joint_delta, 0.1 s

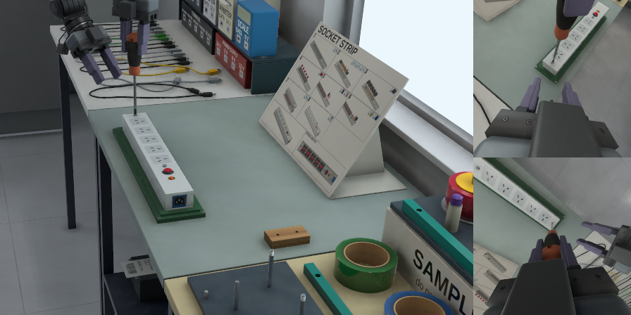R joints 77 -16 -117 82 -66 -5 -19, 296 118 227, -6 -3 -100, -47 88 1, 32. L joints -3 57 -44 97 -36 6 10, 280 214 132, 12 -70 -71, -99 -17 0, 46. Torso joints 697. Base. Camera -618 -1310 786, 59 67 -44, 77 -64 5

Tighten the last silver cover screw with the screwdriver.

R502486495492487497219469 L500500500499500500500500 B500500500
